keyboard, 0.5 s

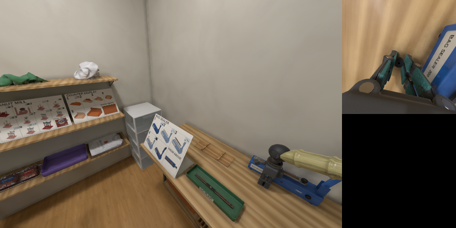R 558 664 440, 0 100 -1, 75 1 67, 22. Camera 688, 0 43 90, 100 0 0

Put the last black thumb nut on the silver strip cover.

> r12 x6
